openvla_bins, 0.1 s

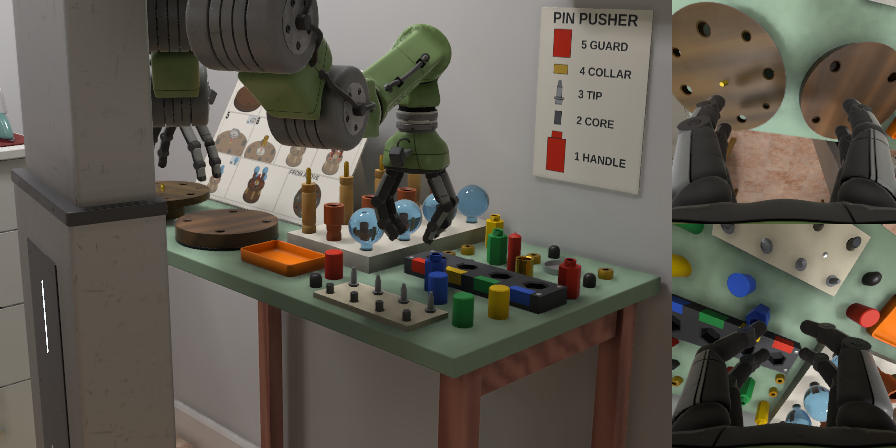R 116 9 1405, 0 97 25, -92 -10 37, 37, tips 18 -27 147, 18 26 147, -18 26 147, -18 -26 147. L -284 -104 1740, 0 97 25, 77 16 -62, 126, tips 18 74 147, 18 -74 147, -18 -74 147, -18 74 147. Base. Camera 448, 0 -97 -25

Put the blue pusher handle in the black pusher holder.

138 130 126 128 128 128 75 128 128 128 128 128 128 128 128 128 128 128 128 128 128 128 128 128 128 255 128 128 128 128 128 128 128 128 128 128 128 128 128 128 128
